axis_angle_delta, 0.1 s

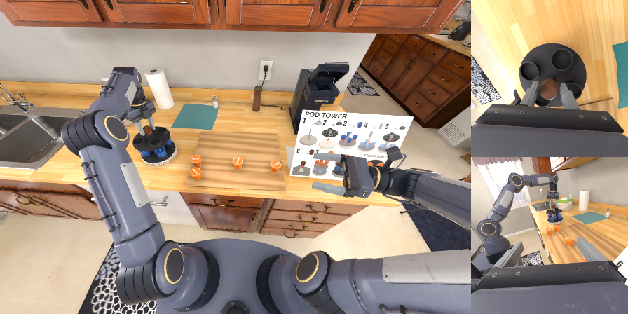R 333 -217 1163, 26 95 -18, 96 -28 -7, 110. L 565 446 1074, -9 8 -99, 90 -42 -12, 44. Base. Camera 49 6 1548, 63 5 -77, 8 -100 0

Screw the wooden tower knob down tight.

right position: 0.0 0.0 0.0; rotation: -0.13 -0.98 0.17 0.1
left position: -0.1 0.1 0.1; rotation: -0.66 -0.75 0.00 4.2
base: 0.0 0.0 0.0
